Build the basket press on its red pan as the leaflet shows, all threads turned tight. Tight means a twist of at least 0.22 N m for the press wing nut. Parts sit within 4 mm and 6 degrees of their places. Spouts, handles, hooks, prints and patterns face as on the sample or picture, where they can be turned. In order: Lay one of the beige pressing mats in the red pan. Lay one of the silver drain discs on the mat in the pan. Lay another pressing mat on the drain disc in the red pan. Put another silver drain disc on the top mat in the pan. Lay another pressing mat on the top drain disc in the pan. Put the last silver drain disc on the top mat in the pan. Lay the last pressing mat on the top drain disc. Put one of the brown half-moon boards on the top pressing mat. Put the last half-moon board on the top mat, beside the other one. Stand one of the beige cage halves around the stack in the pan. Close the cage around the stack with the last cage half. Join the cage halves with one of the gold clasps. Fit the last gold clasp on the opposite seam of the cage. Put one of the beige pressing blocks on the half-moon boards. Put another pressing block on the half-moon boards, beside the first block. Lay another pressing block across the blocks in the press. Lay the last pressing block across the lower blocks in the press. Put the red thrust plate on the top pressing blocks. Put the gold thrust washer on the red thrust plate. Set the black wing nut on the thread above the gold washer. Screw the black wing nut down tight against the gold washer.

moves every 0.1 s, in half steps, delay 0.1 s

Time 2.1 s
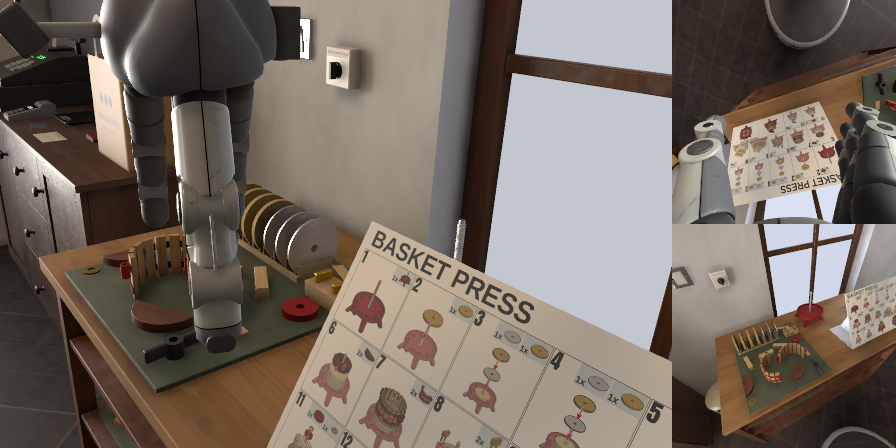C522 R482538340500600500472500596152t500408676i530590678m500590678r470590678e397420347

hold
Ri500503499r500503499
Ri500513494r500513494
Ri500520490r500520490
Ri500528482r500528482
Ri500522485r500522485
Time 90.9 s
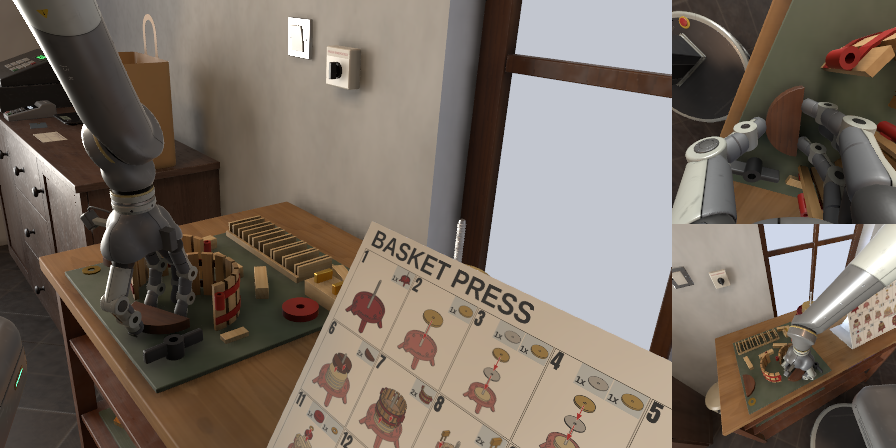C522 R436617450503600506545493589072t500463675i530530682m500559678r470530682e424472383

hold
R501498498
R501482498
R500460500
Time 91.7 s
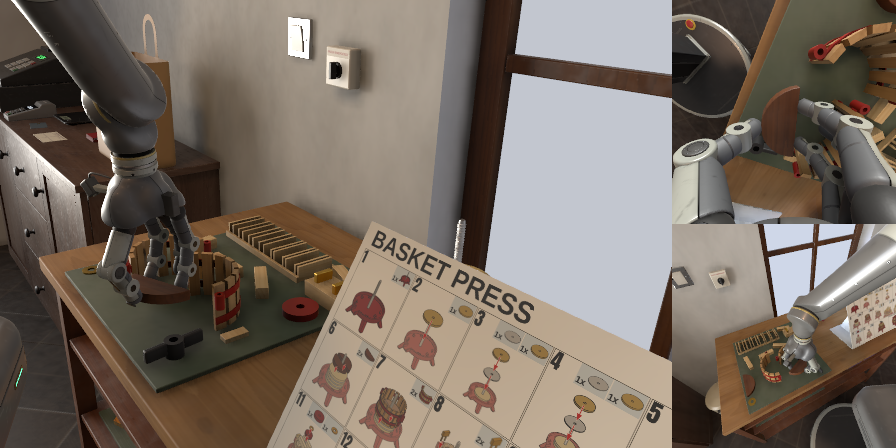C522 R439601450503600507546493589077t500458672i530526681m500559678r470526681e418468374

R571430496499510502500
R579436494498512499500
R583442492498512499500
R586446491500512500500
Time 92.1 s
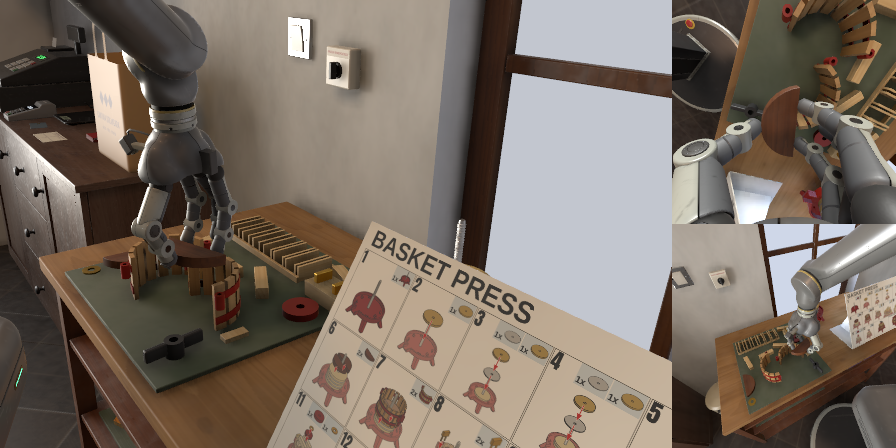C522 R455585448503600506553493585077t500458672i530526681m500559678r470526681e415466368

R588450493500512500500
R588452493498512499500
R591456492498512499500
R592458490500512500500
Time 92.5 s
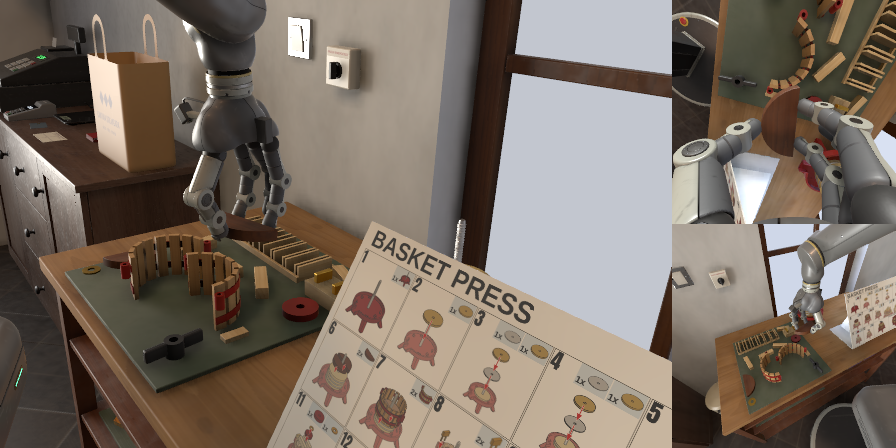C522 R475574446504600505561494579077t500458672i530526681m500559678r470526681e419467368

R593460491500512500500
R593464491499514497500
R593468491499514497500
R596470491500512500500
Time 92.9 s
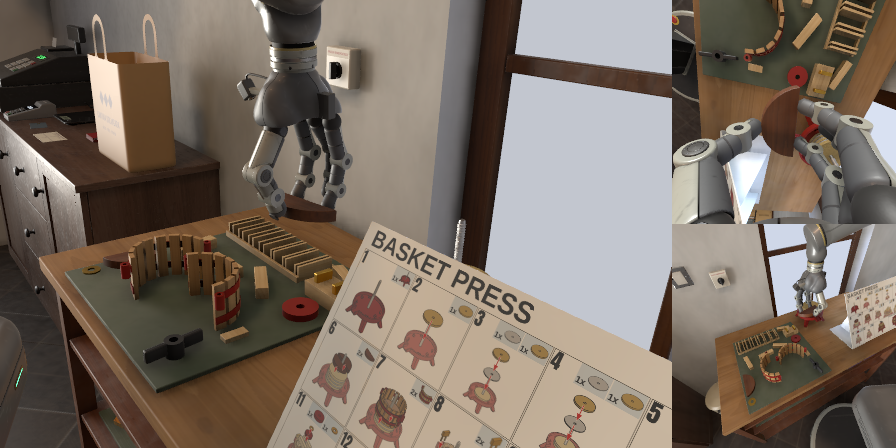C522 R496566445504600505568494573077t500458672i530526681m500559678r470526681e427469370

R599476490500512500500
R599482490501514498500
R599488490499514497500
R599498490499514497500
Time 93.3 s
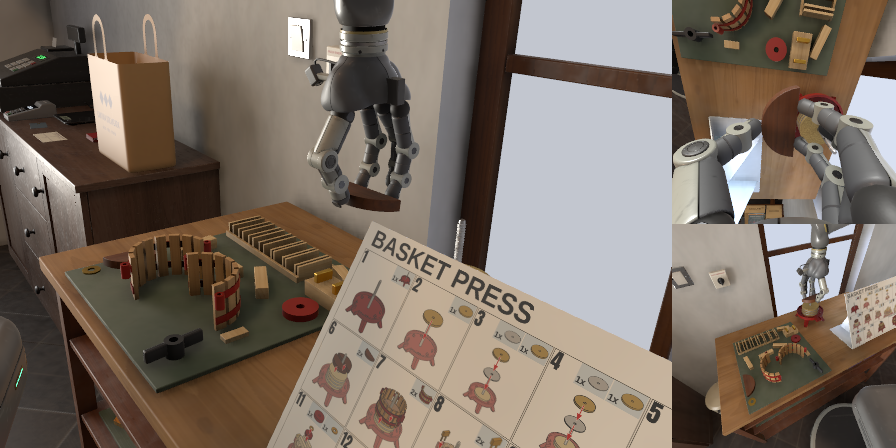C522 R518560442505600504575494565077t500458672i530526681m500559678r470526681e439474374

R598516492500514500500
R591532492500512500500
R571556493501510498500
R545574495
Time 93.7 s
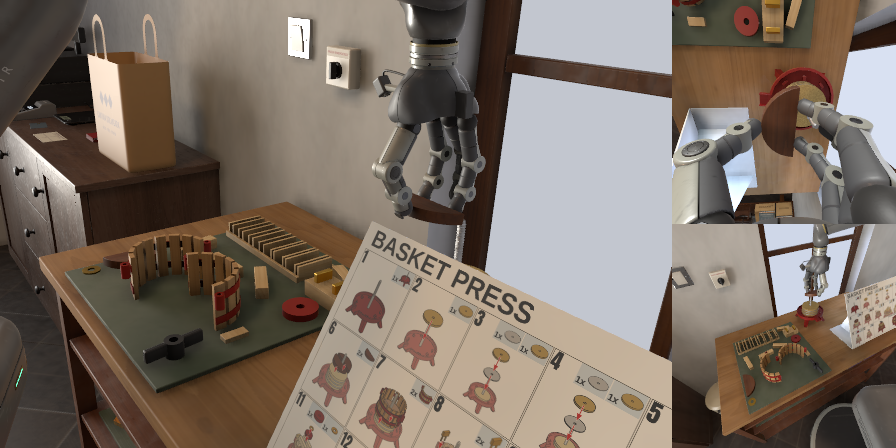C522 R539565440504600503582495558077t500458672i530526681m500559678r470526681e454484380

R521576498499502497500e526520498
R506568499e515510496
R499552502e506504499
R497538501501500498500e503504499
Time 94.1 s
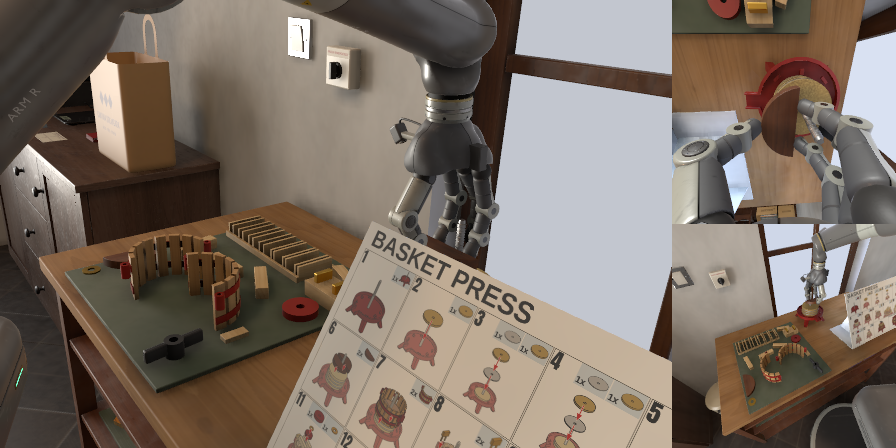C522 R543581440505600503583494556077t500458672i530526681m500559678r470526681e461490381

R498518499e500502500
R498504499
hold
hold
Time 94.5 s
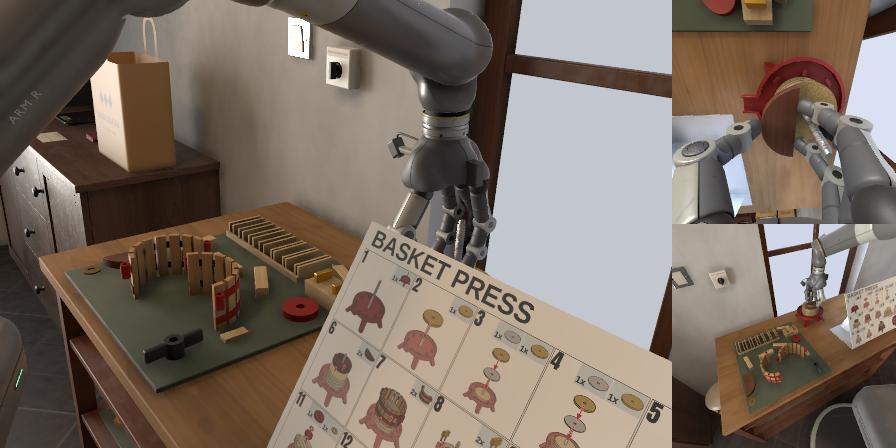C522 R543585440506600503583493556077t500458672i530526681m500559678r470526681e462491381

R507512507506500492500
R513524514509502487500
R512524511508502488500
R507520507505500493500
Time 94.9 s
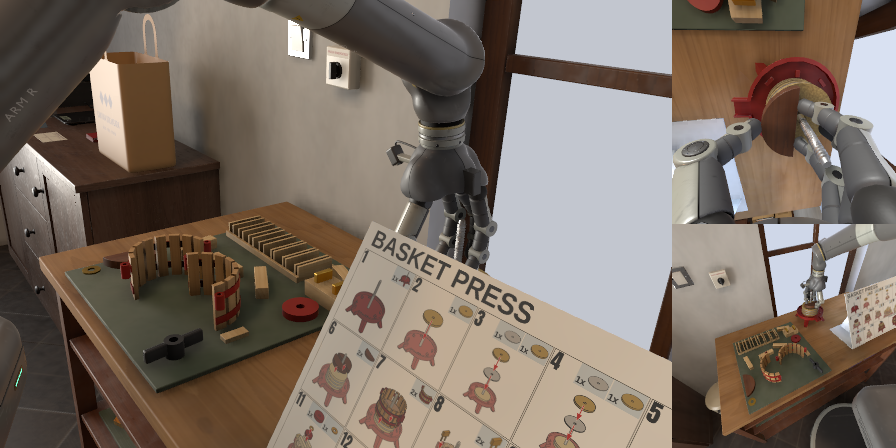C522 R545589442512599507582486555077t500458672i530526681m500559678r470526681e461490381

R503512502
hold
hold
hold
Rt500501504i500511500r500511500
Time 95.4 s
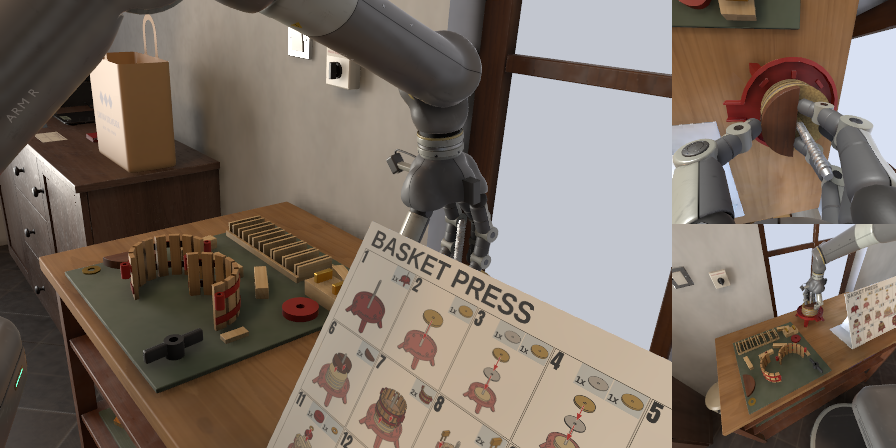C522 R546591442514599508582484555077t500458672i530526681m500559678r470526681e461490381

Rt500502506
Ri500511500r500511500
Ri500508500r500508500
Rt500502502i500502500r500502500
